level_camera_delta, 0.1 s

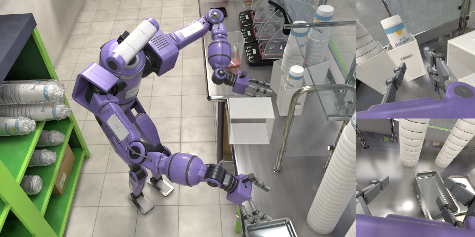R 259 1198 664, 80 56 -22, -26 0 -96, 128. L 362 1161 1291, 94 28 -19, -22 9 -97, 56. Camera 1318, -5 72 69, 100 7 0

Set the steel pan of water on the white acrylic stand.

R500500500500500500500 L500500500
